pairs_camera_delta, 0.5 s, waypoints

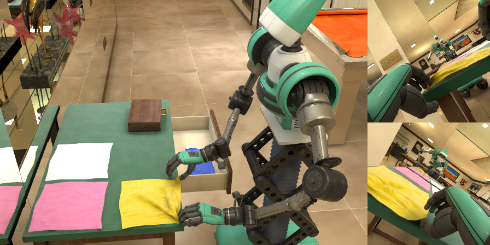R -35 218 1501, -54 78 30, -82 -42 -39, 25, tips 15 28 124, 21 68 125, 4 68 125, -12 66 122, -27 68 109. L 10 349 1345, -78 50 37, 62 63 47, 36, tips 15 -21 125, 21 -72 125, 4 -73 125, -12 -73 122, -28 -75 109. Base. Camera 1806, 0 -85 -53

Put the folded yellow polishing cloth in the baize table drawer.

R: position x=+2 y=+3 z=+1 rotation rx=+1.0 ry=+2.9 rz=-5.7 grip=-11 thumb thumb_x=+0 thumb_y=+6 thumb_z=+0 index index_x=+0 index_y=-7 index_z=+0 middle middle_x=+0 middle_y=-6 middle_z=+0 ring ring_x=+0 ring_y=-8 ring_z=+0 little little_x=+0 little_y=-8 little_z=+0 | L: position x=+0 y=+0 z=+0 grip=-1 thumb thumb_x=+0 thumb_y=+0 thumb_z=+0 index index_x=+0 index_y=+0 index_z=+1 ring ring_x=+0 ring_y=+0 ring_z=+0 little little_x=+0 little_y=+0 little_z=+0
